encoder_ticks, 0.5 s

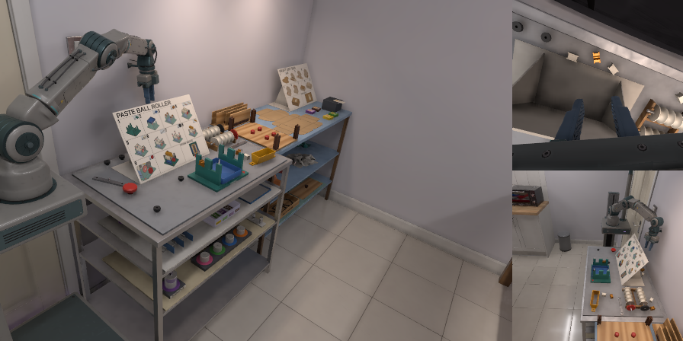R joints -11 55 23 51 -23 75 -87, 705 226 268, 6 -4 -100, 89 45 3, 35. Torso joints 594. Base. Camera -294 -1007 804, 74 47 -48, 58 -81 12
1925,2671,2313,2632,1784,2905,1061,35,594,0,0,2048

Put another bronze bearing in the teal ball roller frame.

1939,2515,2282,2781,1791,2841,1216,64,594,0,0,2048
